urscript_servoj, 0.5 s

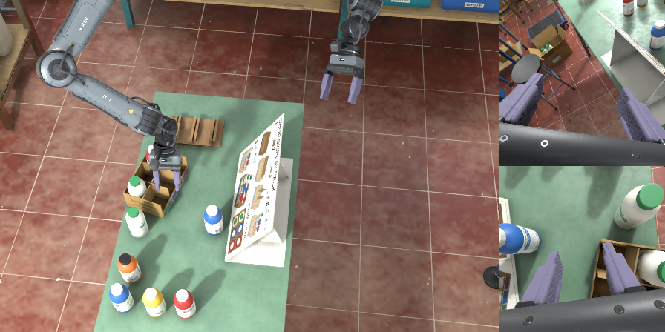R joints 49 59 -99 103 -31 -52 -37, 403 -347 176, 38 -22 -90, -50 -86 -1, 52. L joints 36 69 -60 119 -21 -13 -147, 511 189 423, 60 -58 -55, -80 -37 -48, 94. Torso joints 722. Base. Camera 1425 -556 1857, -48 24 -84, 46 89 -2
servoj([0.8493, 1.0252, -1.7289, 1.8029, -0.5336, -0.9044, -0.6386]) # right
rq_move(114) # right
servoj([0.6331, 1.1999, -1.0394, 2.0784, -0.3662, -0.2251, -2.5663]) # left
rq_move(0) # left
set_torso([0.722])
set_base([0.000, 0.000, 0.0000])

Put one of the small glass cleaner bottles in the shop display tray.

servoj([0.8062, 0.7188, -1.4505, 1.5288, -1.0738, -0.9822, -0.0498]) # right
servoj([0.6326, 1.1998, -1.0397, 2.0774, -0.3656, -0.2237, -2.5671]) # left
set_base([0.000, 0.000, -0.0001])
